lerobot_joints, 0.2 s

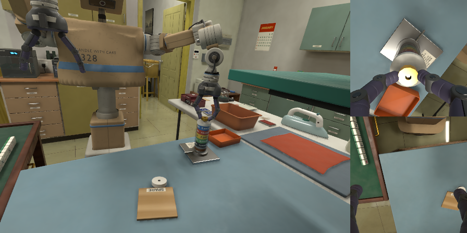R joints 135 -3 -126 68 -75 54 64, 436 -121 353, 0 0 -100, 0 100 0, 126, tips 0 -74 146, 0 74 147. L joints 110 37 -120 70 -78 20 163, 463 394 183, 0 0 -100, -74 -67 0, 22, tips 0 19 145, 0 -20 146. Torso joints 556. Base. Camera 1049 40 425, -88 33 -35, 32 94 8
{"right_j1.pos": 134.6, "right_j2.pos": -2.8, "right_j3.pos": -125.7, "right_j4.pos": 67.9, "right_j5.pos": -74.7, "right_j6.pos": 54.0, "right_j7.pos": 63.8, "right_grip.pos": 100, "right_thumb_x.pos": 0.0, "right_thumb_y.pos": -74.4, "right_thumb_z.pos": 146.1, "right_index_x.pos": 0.0, "right_index_y.pos": 73.6, "right_index_z.pos": 146.7, "left_j1.pos": 109.5, "left_j2.pos": 37.2, "left_j3.pos": -120.0, "left_j4.pos": 70.4, "left_j5.pos": -77.8, "left_j6.pos": 20.1, "left_j7.pos": 163.5, "left_grip.pos": 18, "left_thumb_x.pos": 0.0, "left_thumb_y.pos": 19.2, "left_thumb_z.pos": 145.4, "left_index_x.pos": 0.0, "left_index_y.pos": -19.7, "left_index_z.pos": 145.5, "t1.pos": 556.2, "forward.pos": 0.0, "left.pos": 0.0, "turn_left.pos": 0.0}

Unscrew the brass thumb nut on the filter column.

{"right_j1.pos": 134.6, "right_j2.pos": -2.9, "right_j3.pos": -125.7, "right_j4.pos": 67.9, "right_j5.pos": -74.7, "right_j6.pos": 54.0, "right_j7.pos": 63.8, "right_grip.pos": 100, "right_thumb_x.pos": 0.0, "right_thumb_y.pos": -74.4, "right_thumb_z.pos": 146.1, "right_index_x.pos": 0.0, "right_index_y.pos": 73.6, "right_index_z.pos": 146.7, "left_j1.pos": 108.9, "left_j2.pos": 37.6, "left_j3.pos": -118.4, "left_j4.pos": 69.9, "left_j5.pos": -78.8, "left_j6.pos": 19.3, "left_j7.pos": 169.3, "left_grip.pos": 6, "left_thumb_x.pos": 0.0, "left_thumb_y.pos": -5.3, "left_thumb_z.pos": 133.7, "left_index_x.pos": 0.0, "left_index_y.pos": 14.2, "left_index_z.pos": 127.8, "t1.pos": 556.3, "forward.pos": 0.0, "left.pos": -0.1, "turn_left.pos": 0.0}
